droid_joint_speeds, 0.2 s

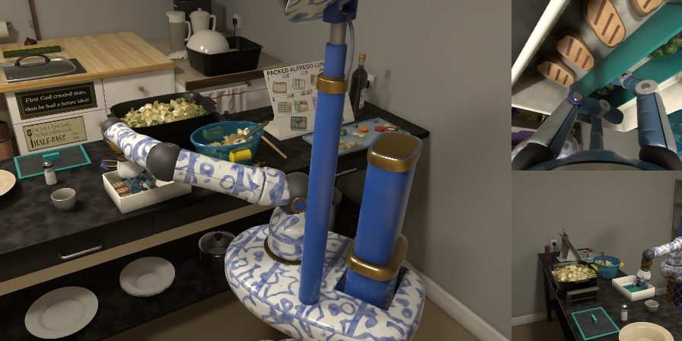R joints -36 74 -73 66 53 81 74, 624 -8 860, -10 -24 -97, -12 -96 25, 40, tips 0 28 102, 25 14 147, -24 14 147. Torso joints 493. Base. Camera -349 916 1690, 44 -75 -50, -86 -51 2

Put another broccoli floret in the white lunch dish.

[0.02, -0.20, -0.06, -0.07, -0.15, 0.17, -0.05, 0.71, 0.000, 0.000, 0.000, 0.000, 0.000, 0.000, 0.000, 0.000, 0.000, 0.000, 0.000, 0.000, 0.00]
